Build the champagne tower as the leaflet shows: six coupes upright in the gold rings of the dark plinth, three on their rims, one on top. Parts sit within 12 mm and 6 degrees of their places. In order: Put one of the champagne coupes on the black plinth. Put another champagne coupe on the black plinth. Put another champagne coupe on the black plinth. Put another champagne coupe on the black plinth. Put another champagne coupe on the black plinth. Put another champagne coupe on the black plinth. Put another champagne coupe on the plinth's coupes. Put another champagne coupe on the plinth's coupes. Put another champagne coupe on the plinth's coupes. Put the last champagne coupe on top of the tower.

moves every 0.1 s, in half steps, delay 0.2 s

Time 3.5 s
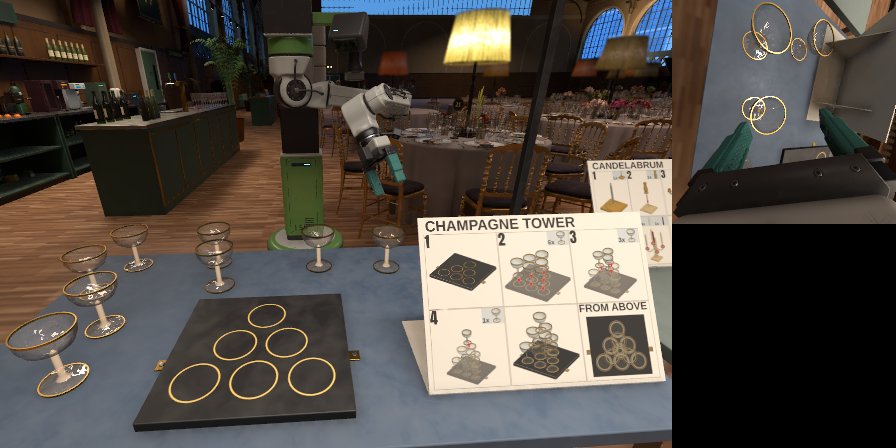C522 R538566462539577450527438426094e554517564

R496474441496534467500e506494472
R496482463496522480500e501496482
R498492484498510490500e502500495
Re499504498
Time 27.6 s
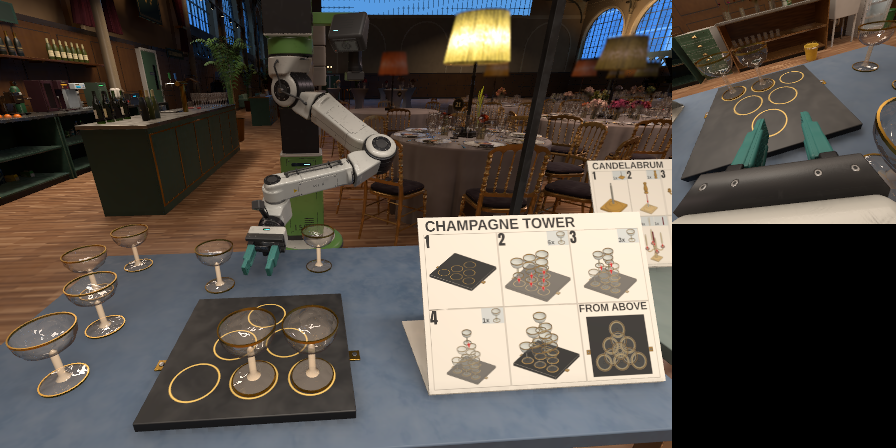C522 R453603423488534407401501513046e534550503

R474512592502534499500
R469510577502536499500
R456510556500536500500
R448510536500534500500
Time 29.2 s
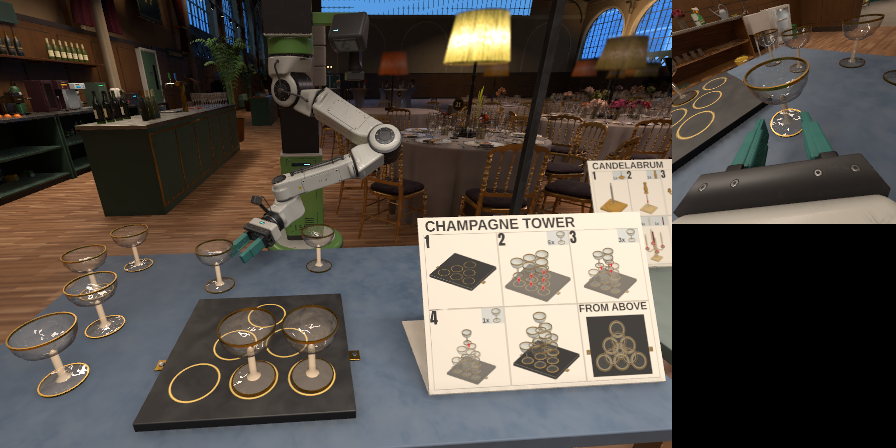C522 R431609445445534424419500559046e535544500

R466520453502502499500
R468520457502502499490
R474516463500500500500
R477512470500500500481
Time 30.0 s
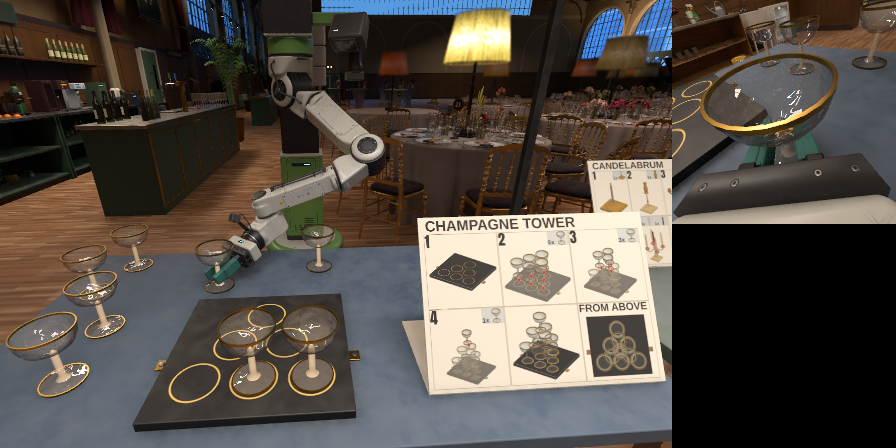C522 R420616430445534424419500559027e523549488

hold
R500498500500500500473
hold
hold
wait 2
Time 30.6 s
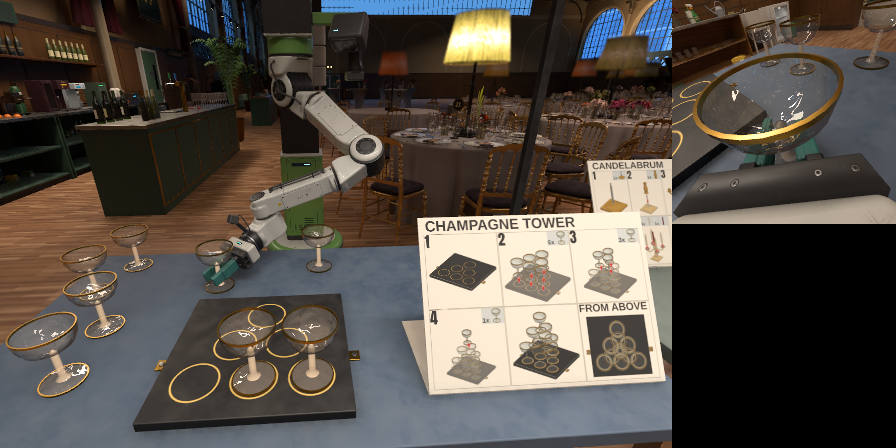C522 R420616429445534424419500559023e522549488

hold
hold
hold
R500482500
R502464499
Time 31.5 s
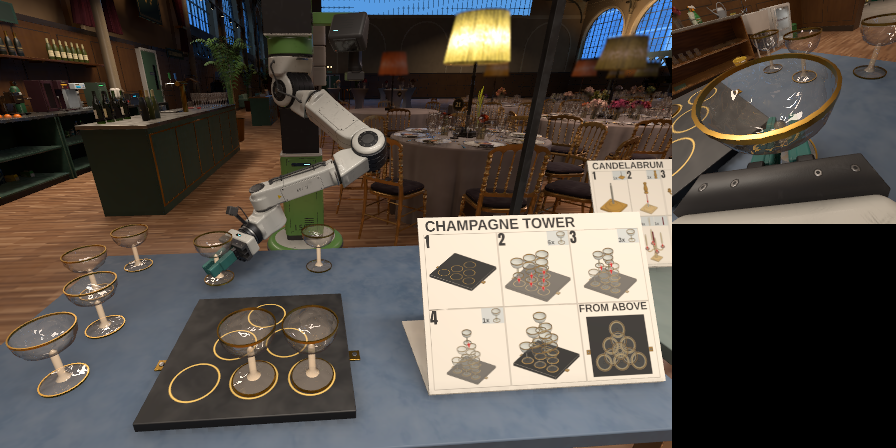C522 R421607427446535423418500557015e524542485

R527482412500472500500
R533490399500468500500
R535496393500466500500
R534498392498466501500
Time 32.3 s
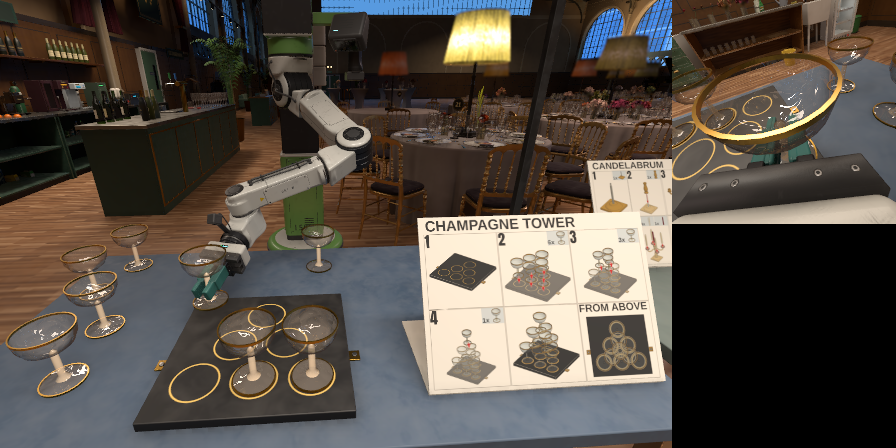C522 R433603387483534408402500518015e510541473

R529498417500472500500
R523498433500478500500
R517500450500484500500
R512500465500488500500
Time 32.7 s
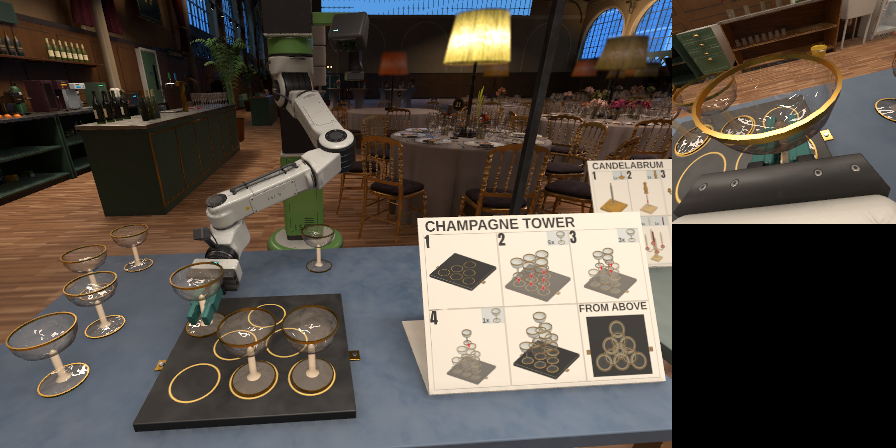C522 R439603369501534406400499498015e499542468

R506500483
hold
hold
hold
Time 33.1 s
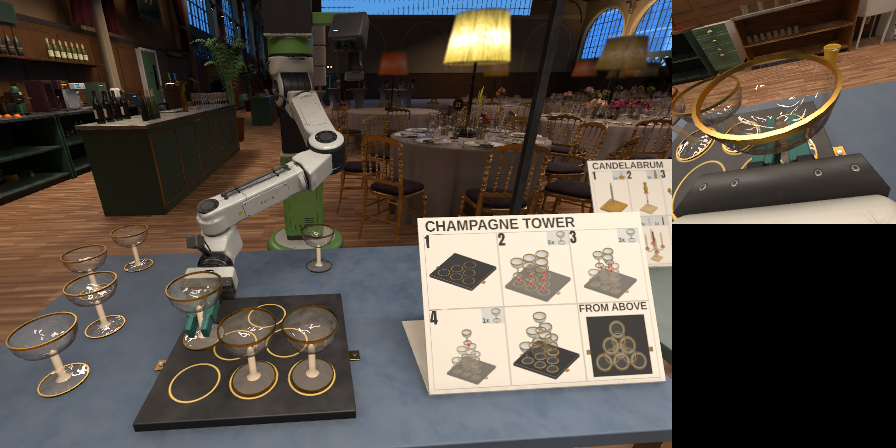C522 R440603365506534406400499493015e495542466

hold
R501502482
R503504464
R505508453
R503508449
R504510451
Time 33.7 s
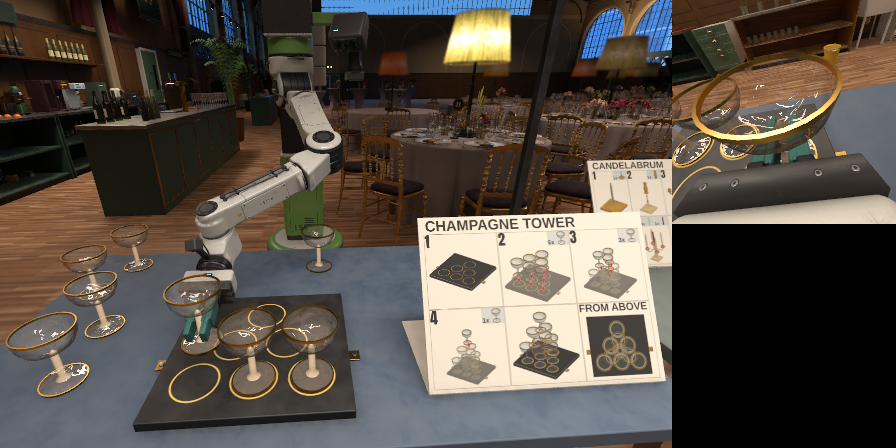C522 R441604360506534406400499493015e490542464

R503510458
R502514467
R503518475
R503522486
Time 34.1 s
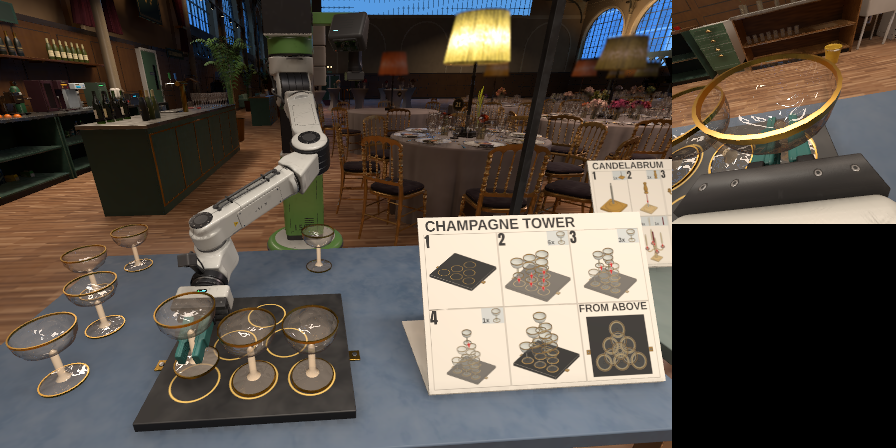C522 R441606350506534406400499493015e481543462

R500522494
R499516498
R500510500499500498516
hold
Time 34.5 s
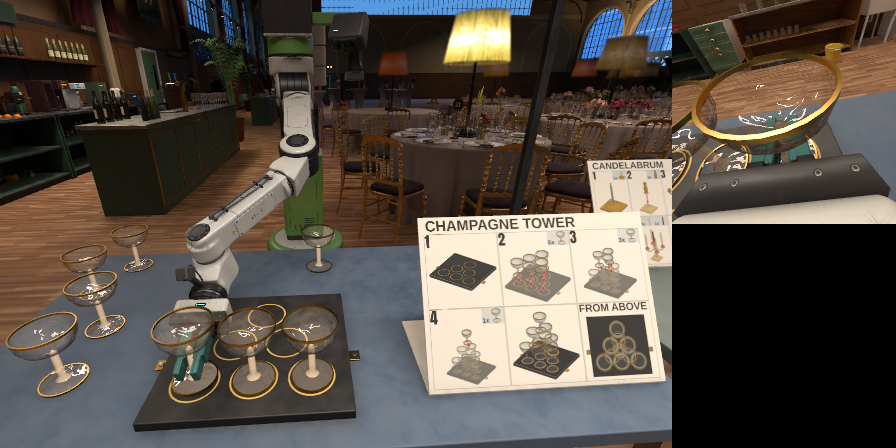C522 R441611347506534406400499493015e476545462

R501502502500500500500
hold
hold
R500498500
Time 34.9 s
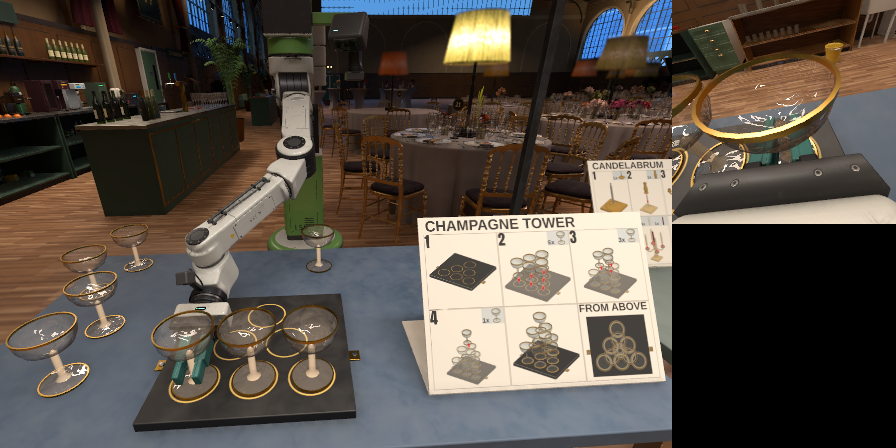C522 R442612347506534406400500493028e475545462

hold
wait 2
R498492516500500500514
R497486536
R496476560
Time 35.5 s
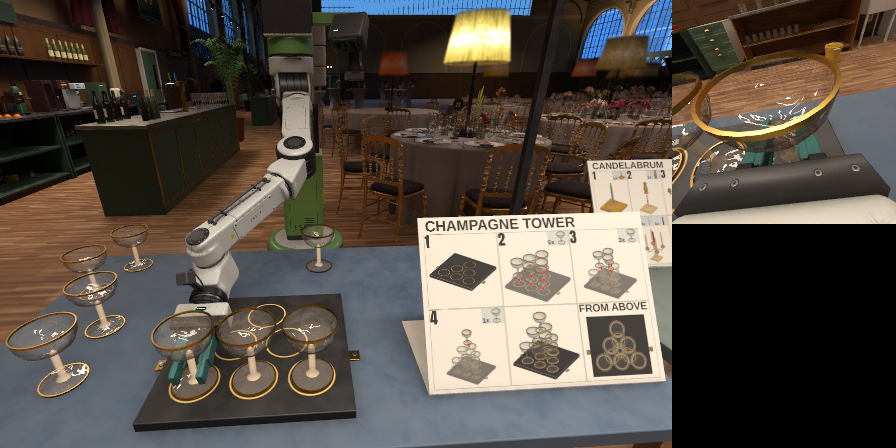C522 R442612347506534406400500493031e477545463

R494472578
R495468590
R500466591
R522466586500496500500
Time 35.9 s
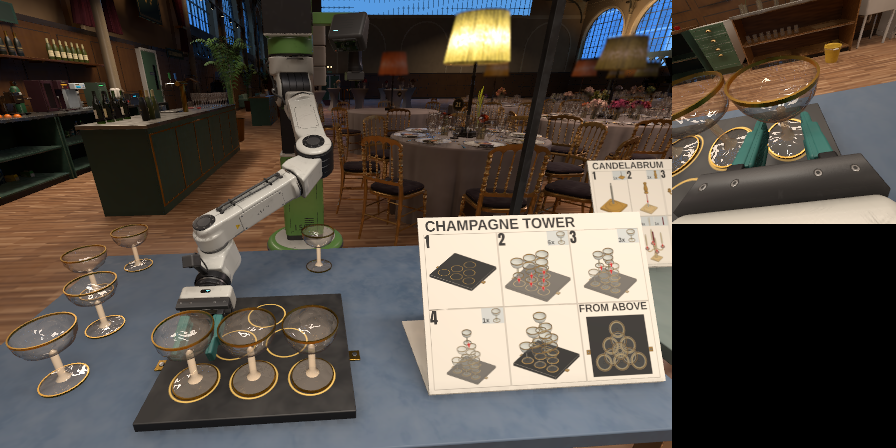C522 R441607361506534406400500493045e493545467

R547470580500492500500e573488531
R570474573500488500500
R583474568500488500500
R591476567500486500500
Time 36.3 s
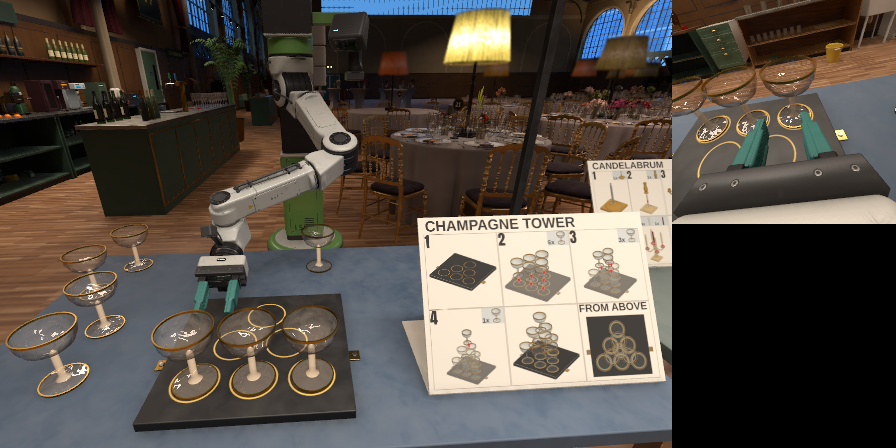C522 R447600379510534407401500490045e509543473

R594478563499486498500
R594478563499486498500
R596478563500486500500
R596478563500484500500
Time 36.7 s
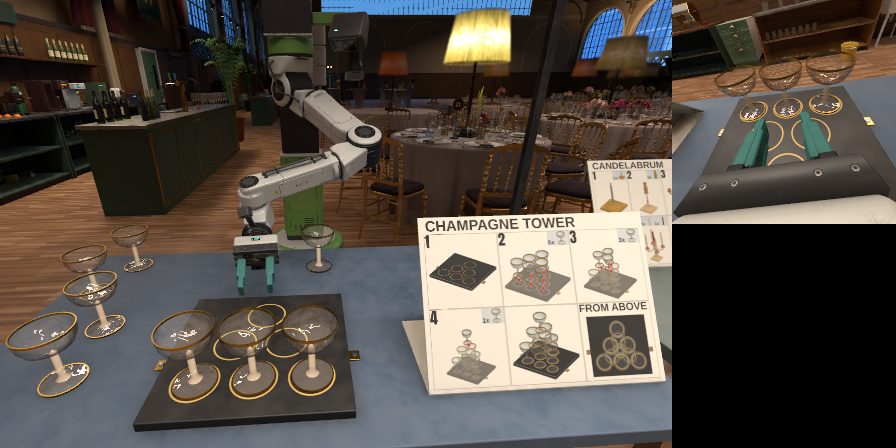C522 R466595392518534408402500481045e525540484

R596480563500484500500
R596482563500486500500
R597482565500486500500
R595484565499484498500
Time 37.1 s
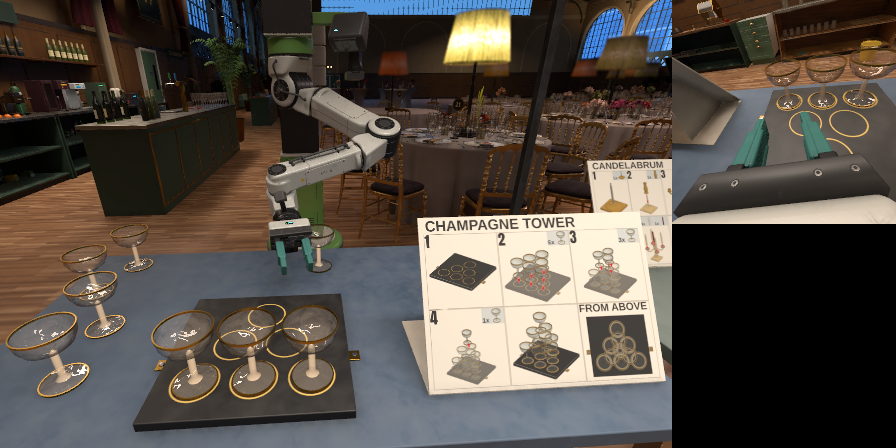C522 R486591406528535410404500471045e538535498

R594486568499484498500
R592490569500484500500
R591492571500484500500
R588498575500484500500
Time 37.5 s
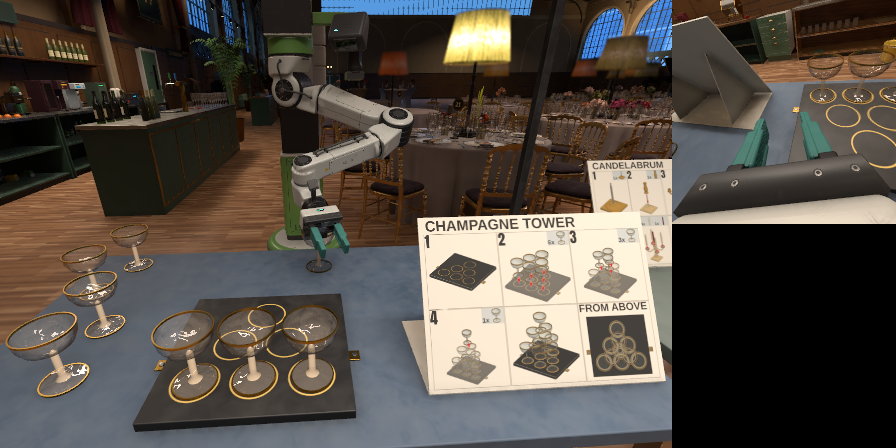C522 R506588419537534414408500461045e548530514

R586504580500484500500
R579512585500484500500
R574516587500484500500
R568520589500484500500
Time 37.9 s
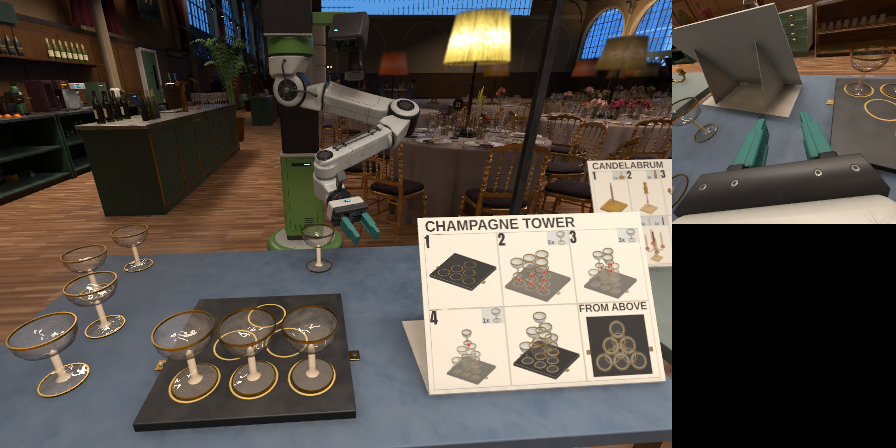C522 R524588435546534418413500451045e554525532

R566526590500486500500
R566530590500486500500
R568532589499486498500
R567534587499486498500
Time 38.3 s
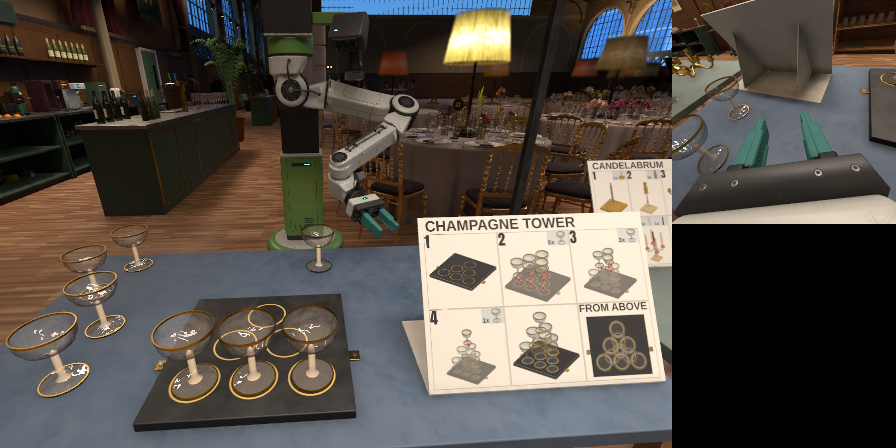C522 R538593454555534424419500442045e555524550

R570536582500488500500e488498578
R575536573500488500500e479512588
R575536565500490500500e471524594
R569532550500492500500e471524578
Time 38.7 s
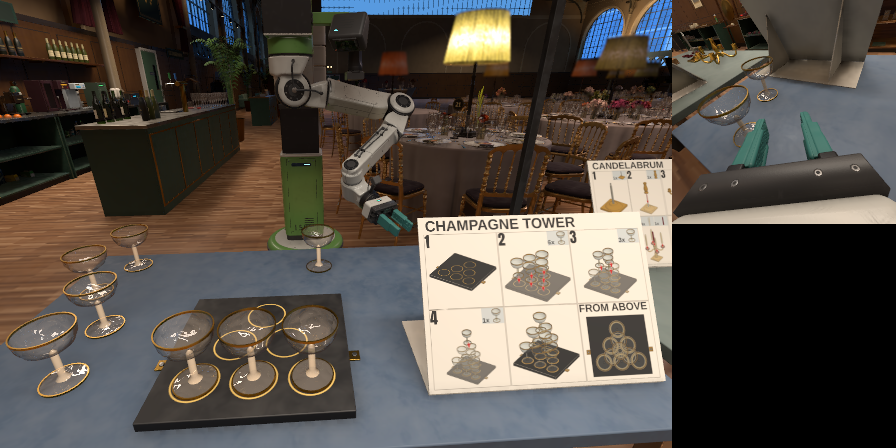C522 R553600471562534429425500434045e552524567

R563524533e480512547
R548518517e492502518
R534512510e499498503
R519506505e499500503
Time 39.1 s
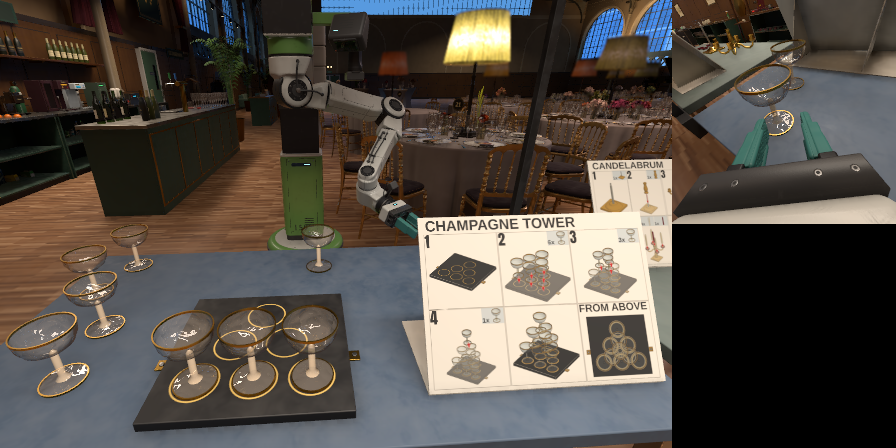C522 R567606480565533432428500431045e548527578

hold
hold
hold
hold
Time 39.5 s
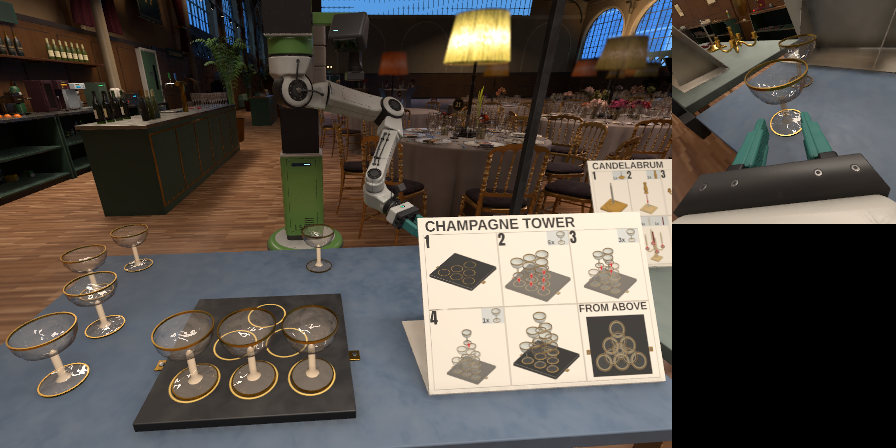C522 R571608481565534432428500431045e548527579

hold
R498498501
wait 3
R517508483500498500500
R533518465
R545524452
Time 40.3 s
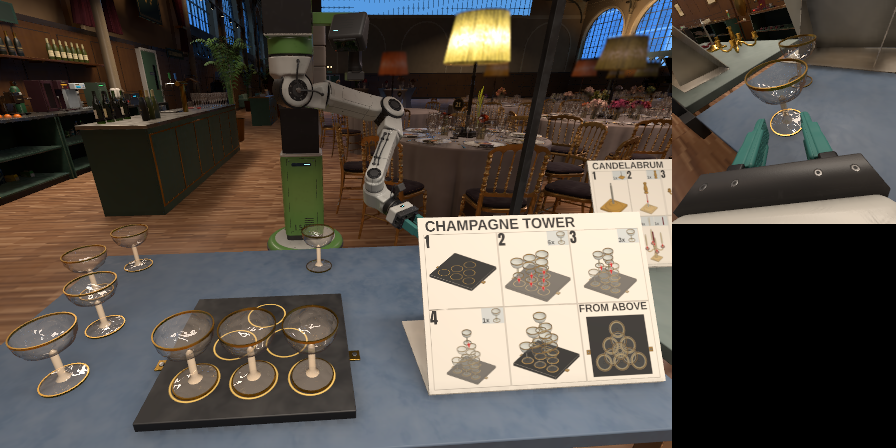C522 R572608480565534432428500431045e548528578

R549524450503500501491
R546524454
R539520458500500500481
R529516469
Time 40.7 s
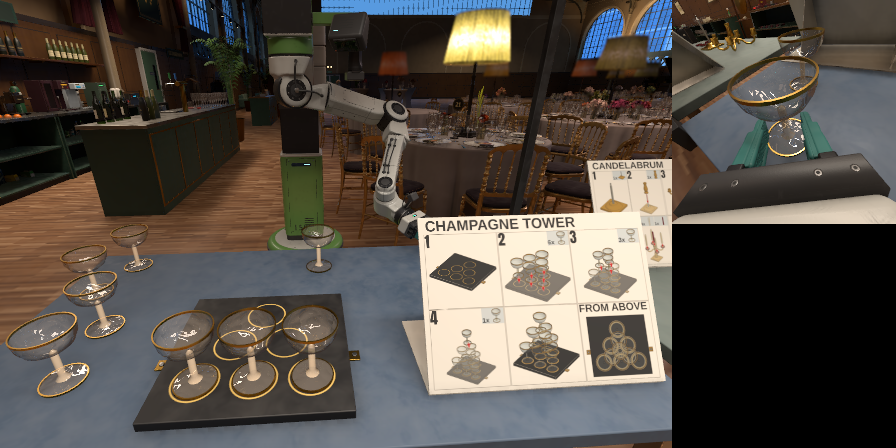C522 R581613470565534433428500430045e551531567

R520510479
R512504491
hold
hold
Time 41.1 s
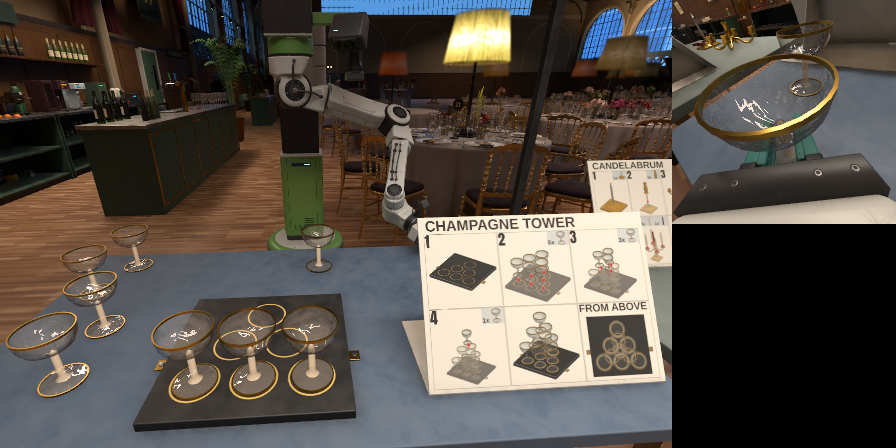C522 R586616465565534433428500430026e551533562

R500498500500500500474
hold
hold
hold
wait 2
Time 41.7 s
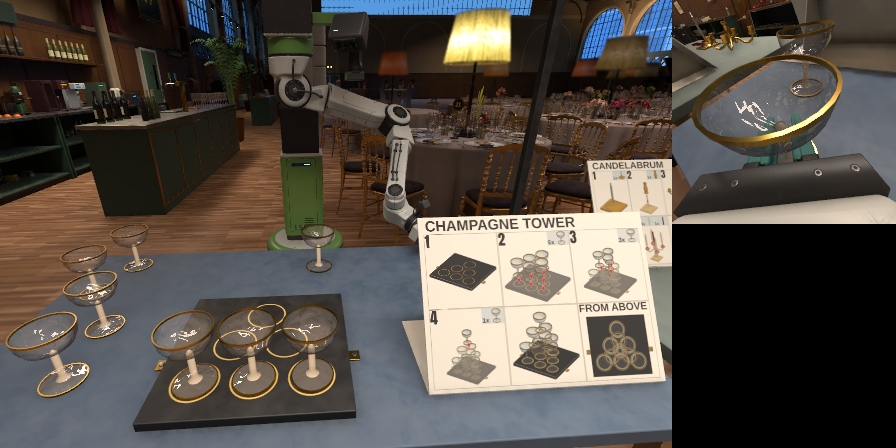C522 R586616465565534433428500430016e551533562

hold
hold
R500482500
R497464499
R487448490
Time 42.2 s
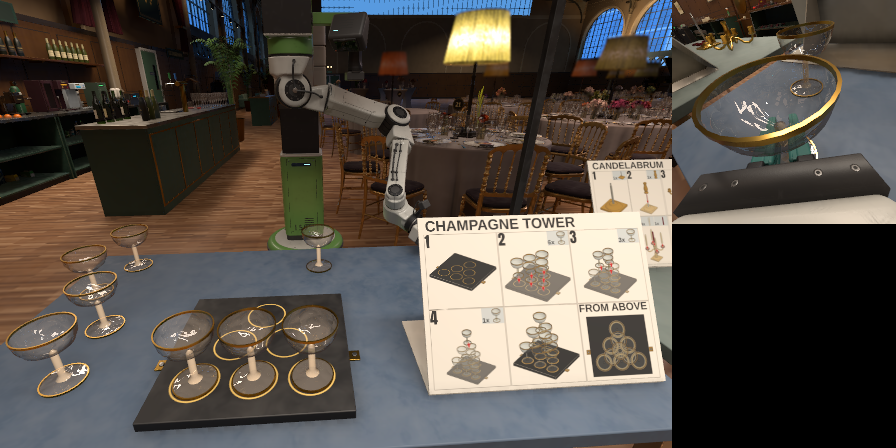C522 R586615465565534433428500430016e551532562

R474444478
R453448458
R435458444
R421470432500498500500
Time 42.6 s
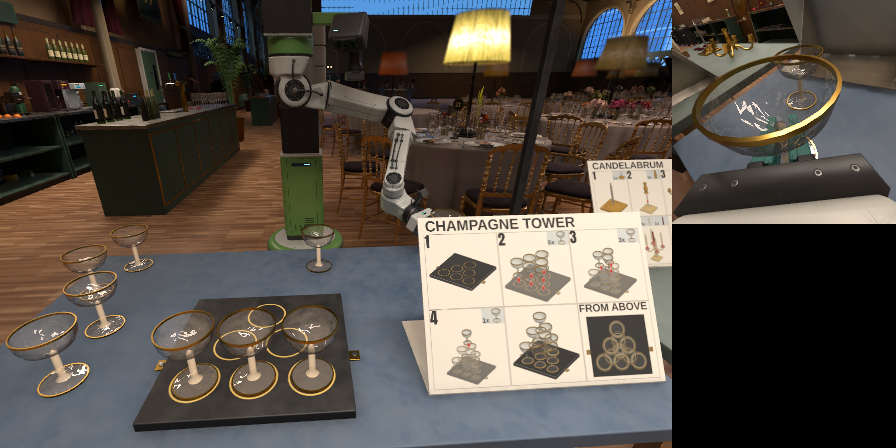C522 R581604461565534433428500430016e554525560

R417476428
R414480427
R413480429
R413482429
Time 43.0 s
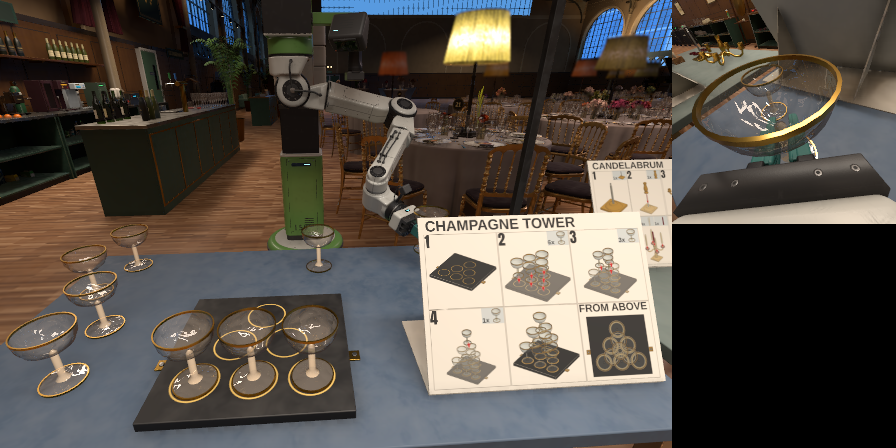C522 R564599446566534433429500430016e554528547

R413484427500498500500
R413484427
R413486429
R412488432
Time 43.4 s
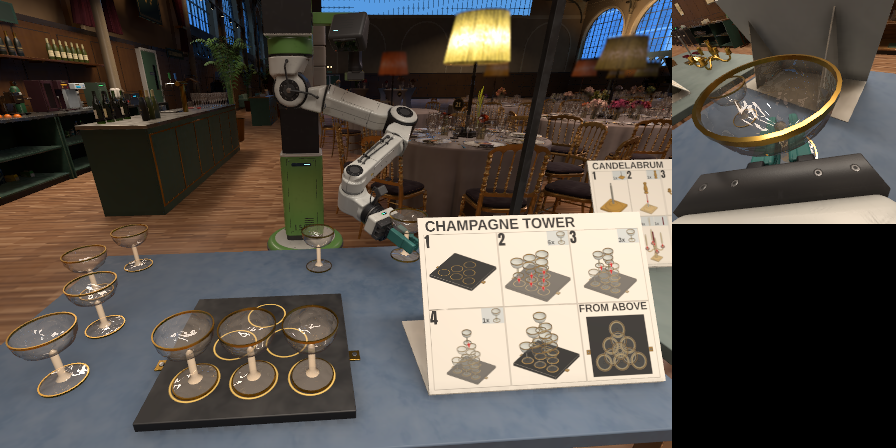C522 R545595431567534434430500429016e551534529

R410490432
R409494433499500498500
R407500436
R404506439
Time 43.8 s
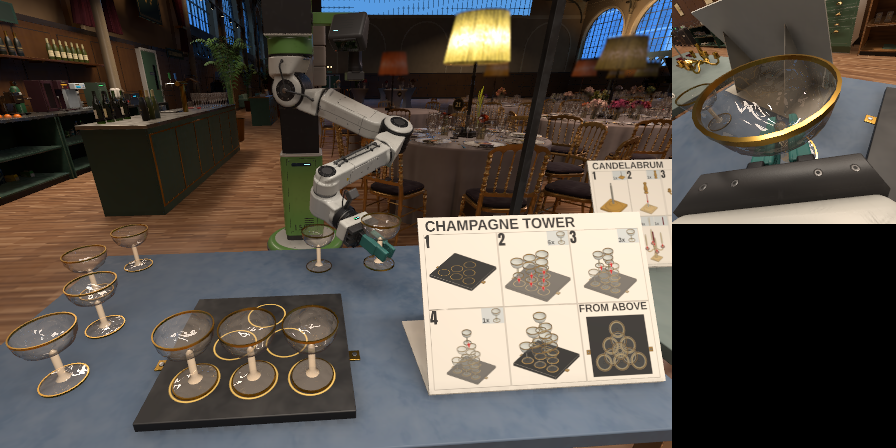C522 R527594417567534434430500429016e543540511

R402510443
R400514445500502500500
R399514448
R402514449
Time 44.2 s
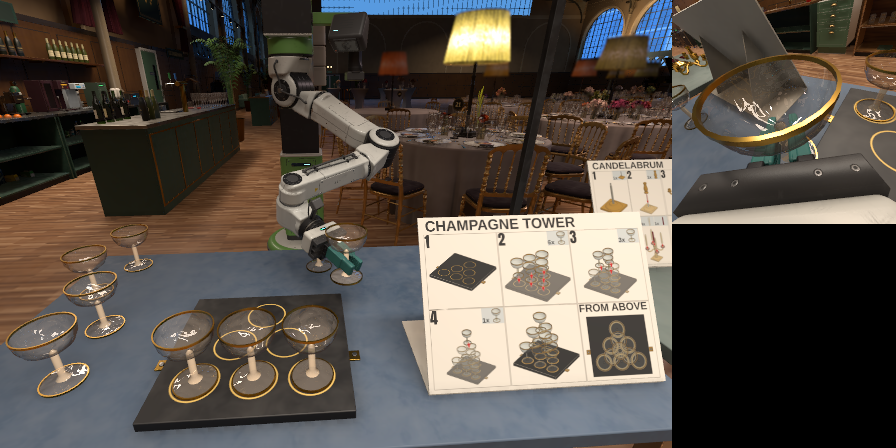C522 R507596405567534434430501429016e529547494

R400516450500502500500
R403516451
R408516453
R421514458498502501500
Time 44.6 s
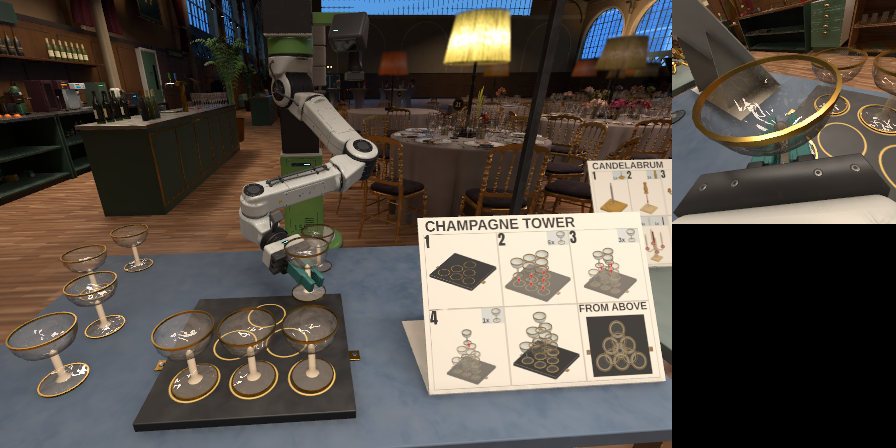C522 R486600394567534433429501430016e511552480

R435510466
R451506474
R465504484500502500500
R482502492
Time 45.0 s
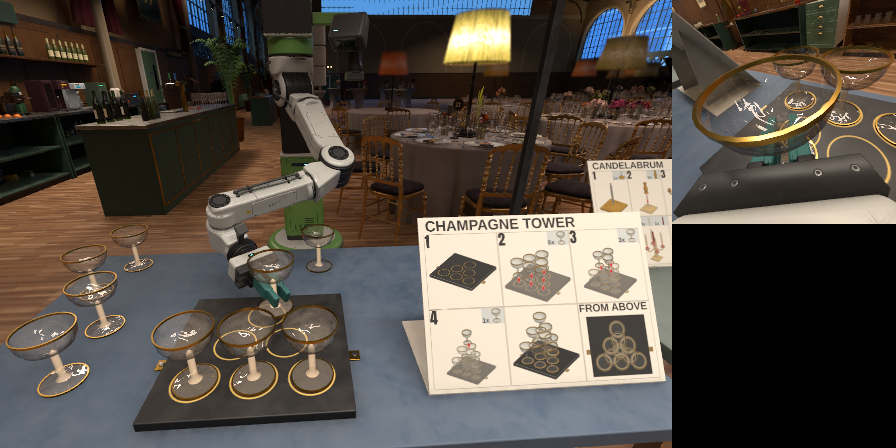C522 R472602387566534433429500430016e497553473

hold
hold
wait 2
R512502487
R526506474
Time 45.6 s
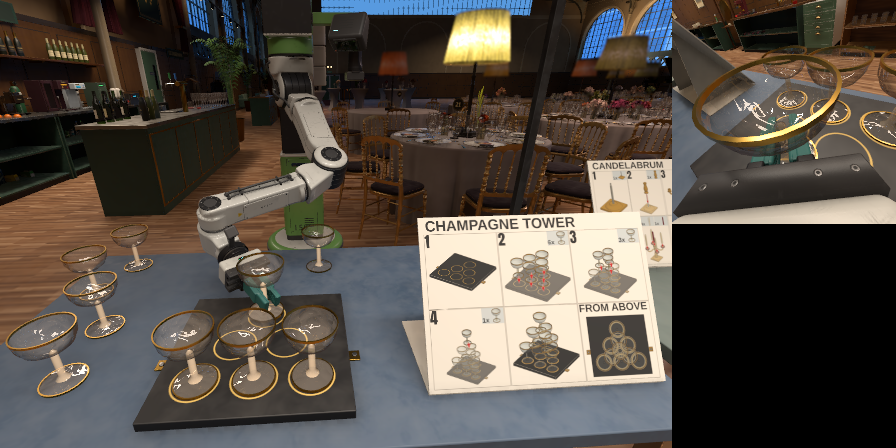C522 R470603386566534432428500430016e495554472

R535508464
R535508464
R533510465
R531512470
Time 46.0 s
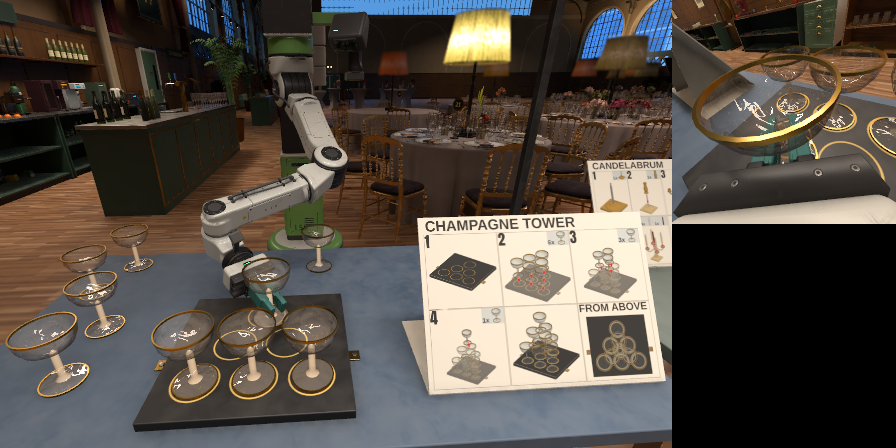C522 R475604380566533433428500430016e495553472

R525514477501500502500
R517518484
R509522490
R505522496
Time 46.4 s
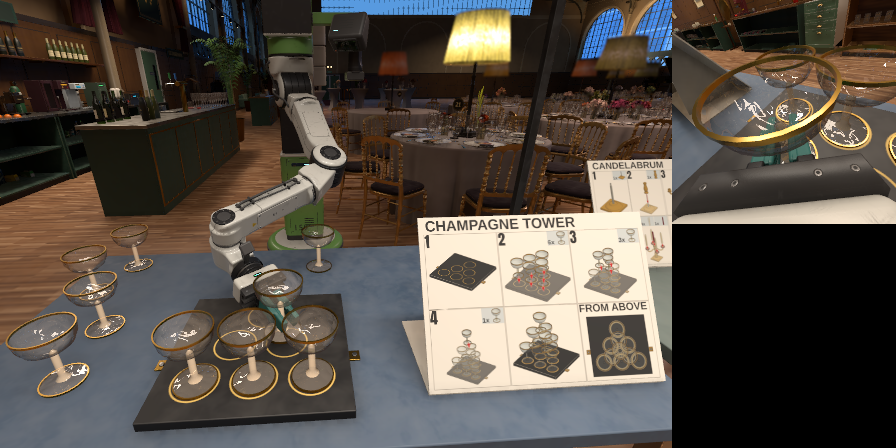C522 R481607374566534433428500430016e494553471

R502516499
R500510500500502500516
hold
R500502500500500500500
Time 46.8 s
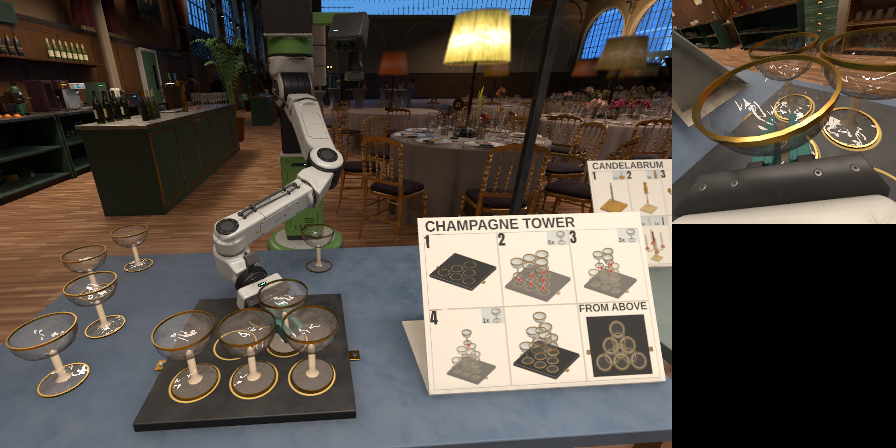C522 R482611373565534433428500430016e492554471

hold
hold
hold
hold
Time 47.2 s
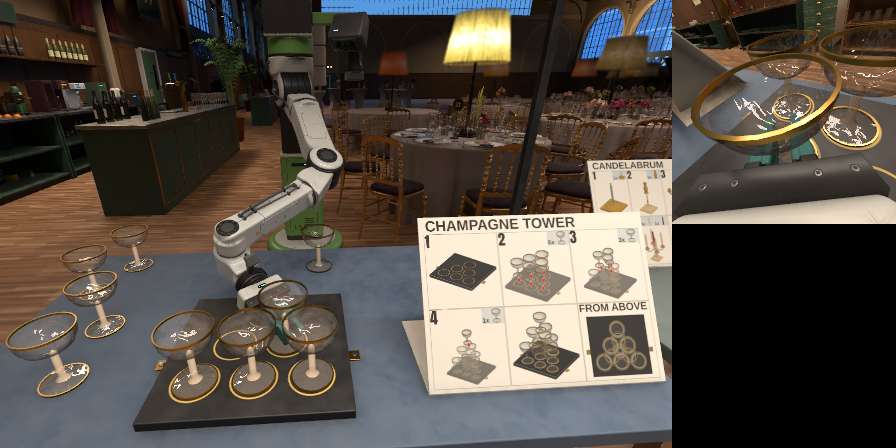C522 R482612373565534432428500431029e492554472

hold
R488492513500500500514
R474486528
R459478542
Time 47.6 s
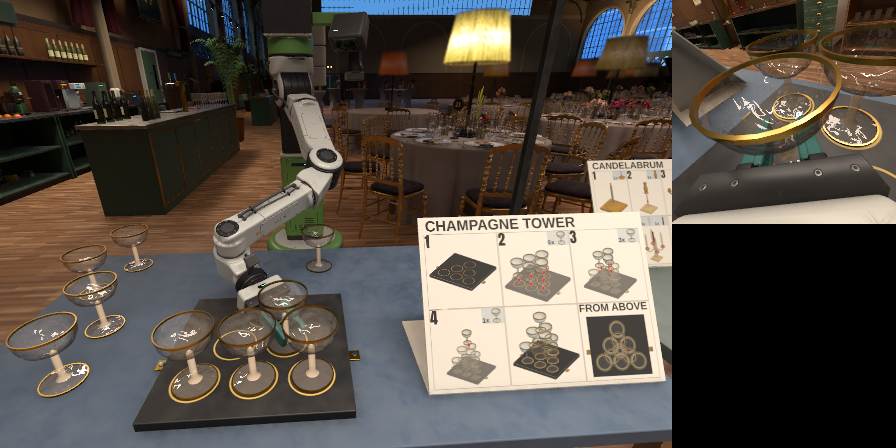C522 R481611374565534432428500431040e492554472

R446472554
R435466565
R426466568500502500500
R413474563500512500500
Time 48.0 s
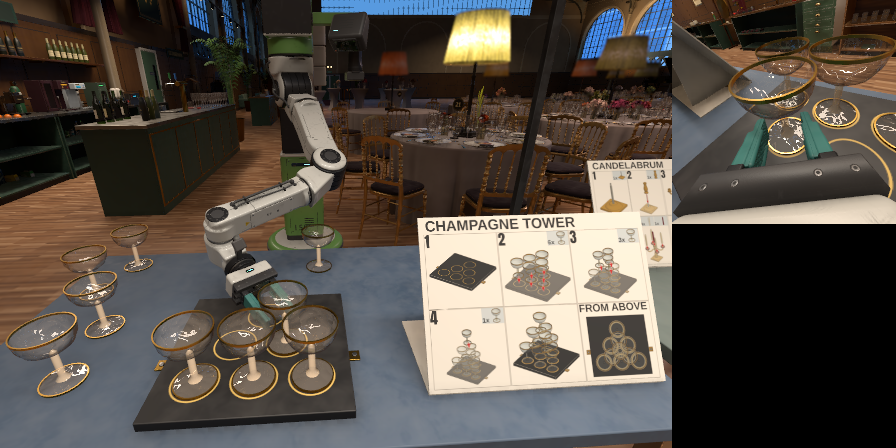C522 R470606385565534432428500431046e495555473

R402486552500522500500
R396496542499530498500
R395502534499536498500
R395506529500538500500
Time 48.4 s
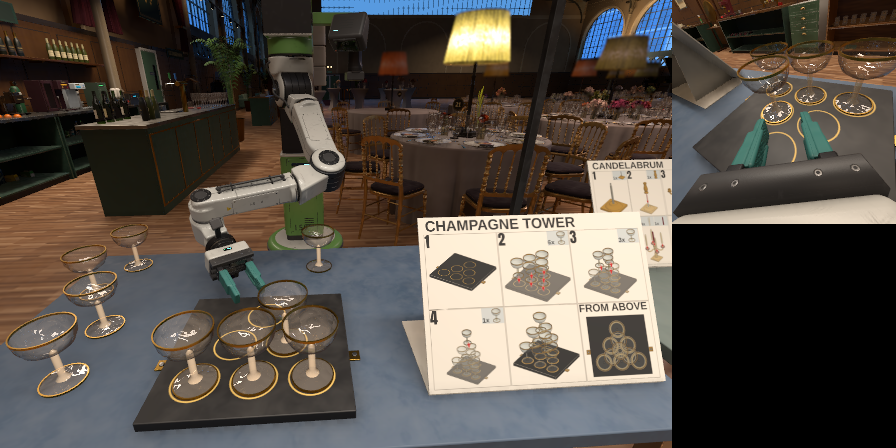C522 R451602396555534424419500442046e493556473

R395508527500538500500
R396508526500538500500
R398508526500538500500
R399508528500540500500
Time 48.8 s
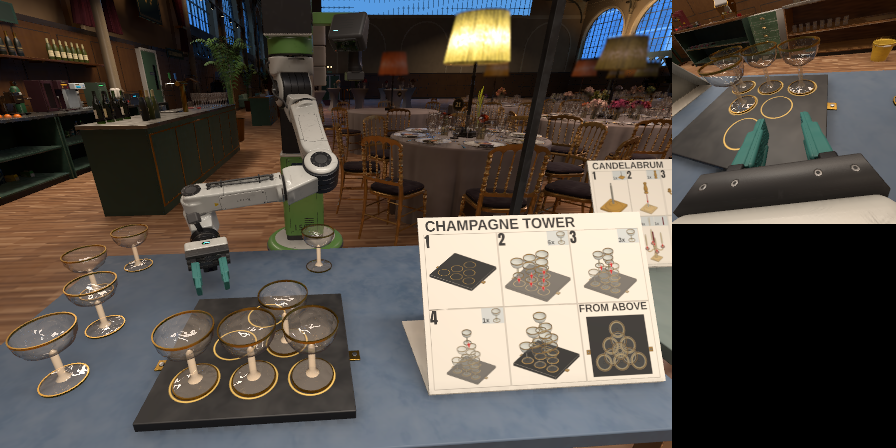C522 R429604402532534412406500466046e489557472

R397508528500540500500
R397508528500538500500
R396506526501538502500
R399508521500538500500
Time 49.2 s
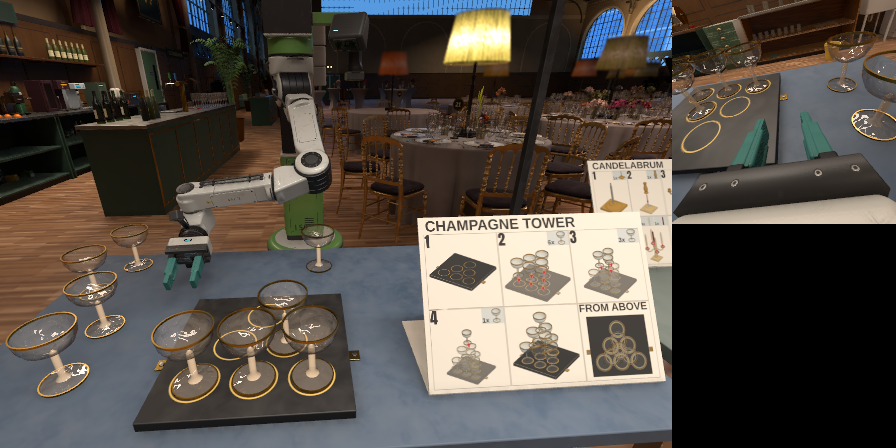C522 R408606408506534406400500493046e483556470

R401508512500536500500
R410506502500530500500
R424504494501524502500
R444502488501518502500
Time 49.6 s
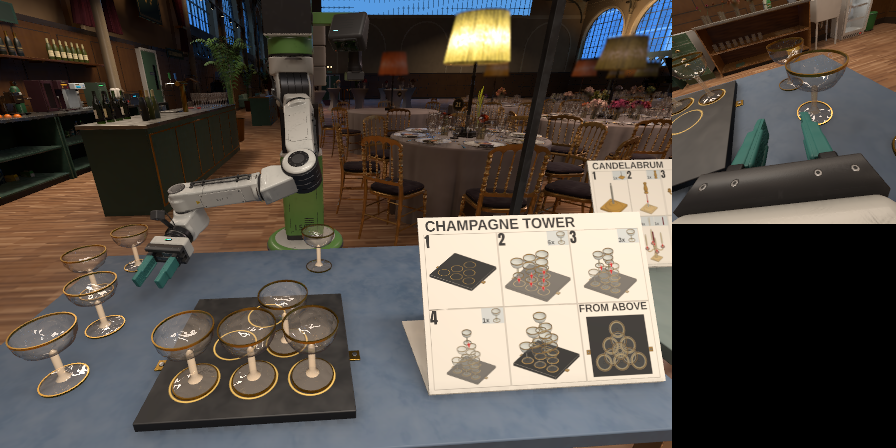C522 R388607411483534407402500518046e476555468

R462502487500512500500
R482500492
hold
R500498500500502500500
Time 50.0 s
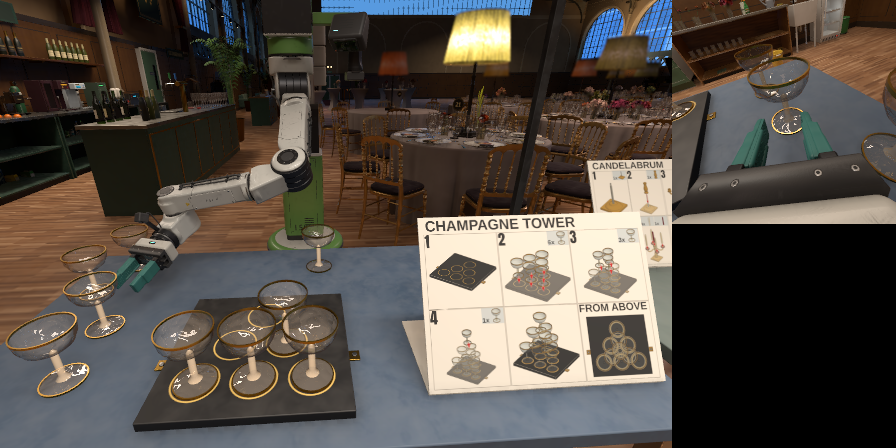C522 R379608409475534409404500527046e471554466

hold
R502500499
hold
R499502492
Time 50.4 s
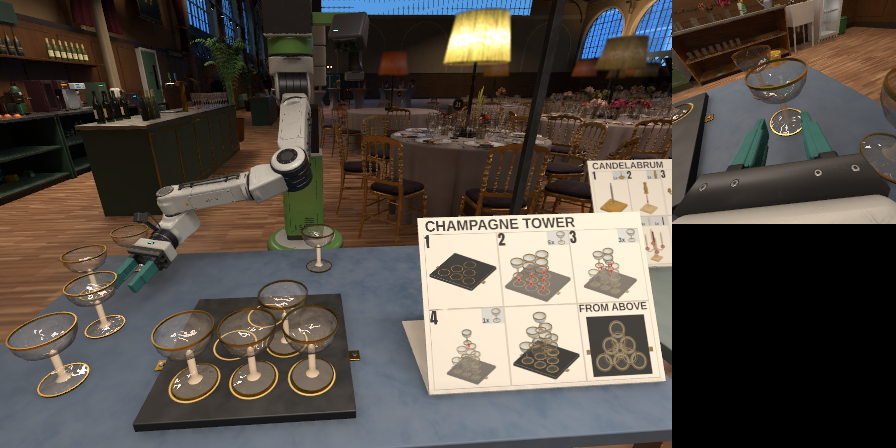C522 R379608409474534410404500528046e471553466

R493508477
R489516461
R485520448
R486522443
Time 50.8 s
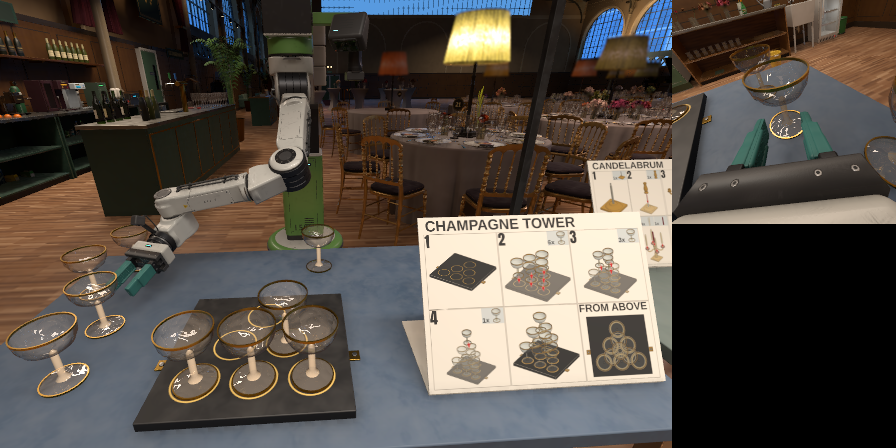C522 R377610404474534410404500528046e469553466

R485520446503500501500
R488518453503500501490
R488514460500500500500
R492512469500500500481
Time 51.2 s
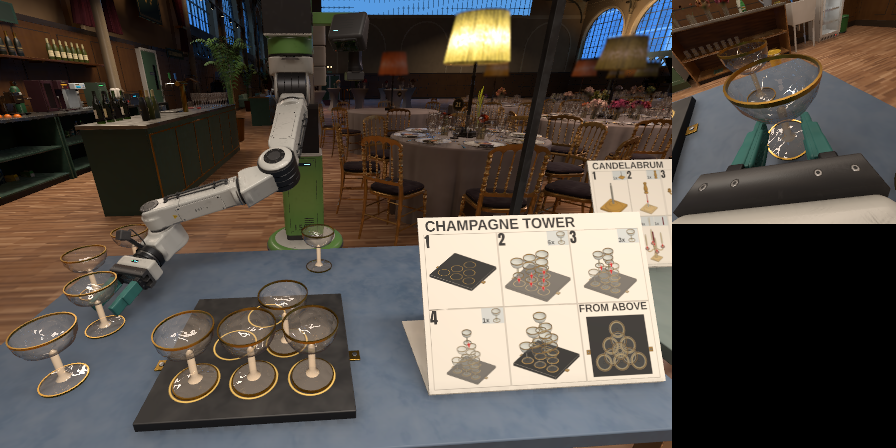C522 R374614393474535410404499527046e461553466

R493508477
R496504484500500500500
hold
hold
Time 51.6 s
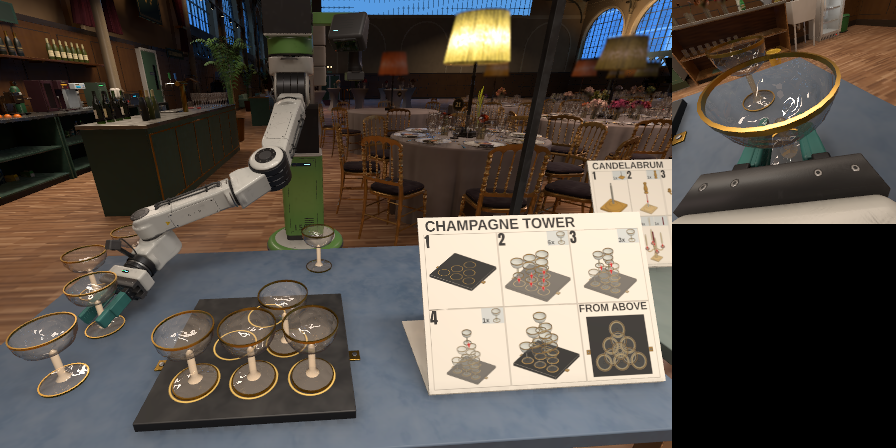C522 R373616387474535410404500527027e456553466

hold
R500500500500500500473
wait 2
R501498502
hold
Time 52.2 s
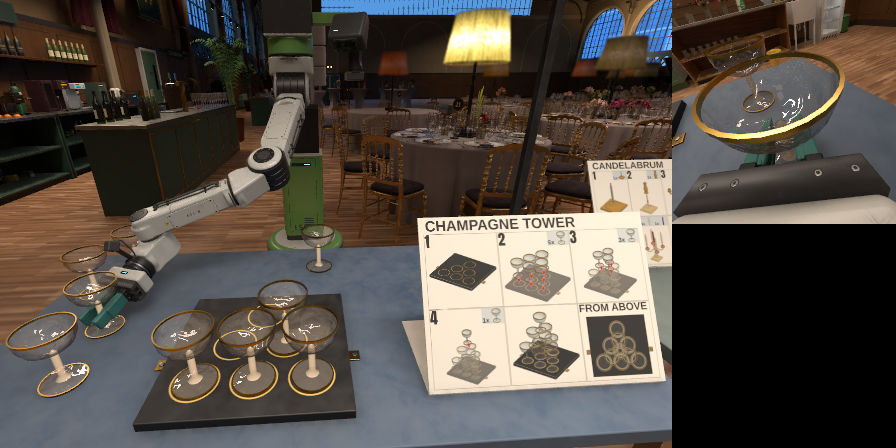C522 R373616387474534410404500527024e456553466

hold
hold
hold
R500482500
R500464500e514476486
